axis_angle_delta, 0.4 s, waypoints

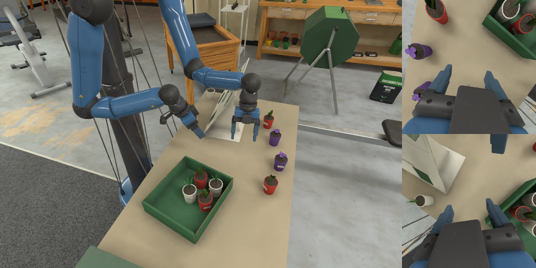R 333 -66 965, 31 36 -88, 67 -74 -6, 78. L 526 -37 951, 3 -22 -97, -98 -19 2, 78. Base. Camera 621 -751 1573, -28 70 -65, 94 35 -3

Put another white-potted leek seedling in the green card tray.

right position: -4.1 7.8 0.1; rotation: 0.10 -0.06 0.99 25.0
left position: 3.0 11.2 0.0; rotation: -0.06 0.00 -1.00 20.4
base: 0.0 0.0 0.0
